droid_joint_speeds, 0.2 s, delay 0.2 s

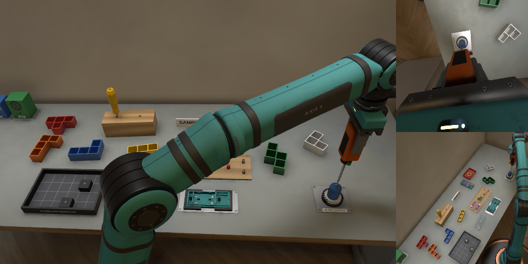R joints -15 13 71 0 96 24, 759 185 245, 0 0 -100, 16 99 0, 42. Base. Camera 308 -332 846, 9 73 -68, 98 -17 -5

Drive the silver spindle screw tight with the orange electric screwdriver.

[-0.01, -0.01, 0.07, 0.00, -0.06, 0.01, 0.71, 0.000, 0.000, 0.00]
